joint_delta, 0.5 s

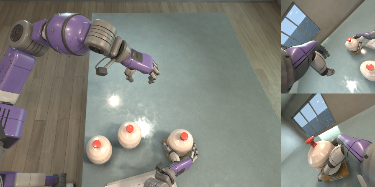R joints 117 6 -113 49 -120 0 -61, 745 124 79, 16 90 -41, 99 -17 0, 96, tips 15 -20 120, 21 107 124, 4 106 125, -12 103 122. L joints -13 129 67 84 96 -75 23, 578 297 326, 7 11 -99, -99 10 -6, 51, tips 15 -14 124, 21 -80 125, 4 -80 125, -13 -80 122. Torso joints 403. Camera 509 -81 862, 10 51 -85, 99 -9 6

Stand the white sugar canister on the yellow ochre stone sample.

R498500502501499502499500t502491493i500514490m500514491r500519490 L500500500500500500500501t500500500i500500500m500500500r500500500
